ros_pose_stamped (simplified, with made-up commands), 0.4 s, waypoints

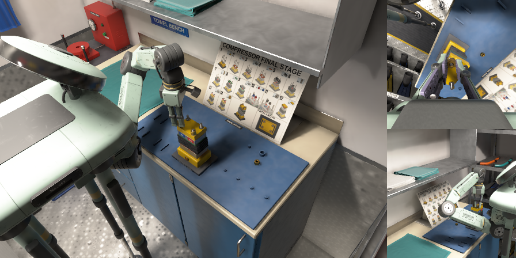R 420 -98 215, 0 0 -100, 86 51 0, 18. Base. Camera -50 -705 912, 47 54 -70, 69 -72 -9
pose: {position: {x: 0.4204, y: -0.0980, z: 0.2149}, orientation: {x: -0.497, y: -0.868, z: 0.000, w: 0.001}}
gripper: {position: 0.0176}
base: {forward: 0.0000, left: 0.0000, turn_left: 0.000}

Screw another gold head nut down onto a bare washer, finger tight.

pose: {position: {x: 0.4208, y: -0.0985, z: 0.2138}, orientation: {x: -0.648, y: -0.762, z: 0.000, w: 0.001}}
gripper: {position: 0.0318}
base: {forward: -0.0001, left: -0.0001, turn_left: 0.000}
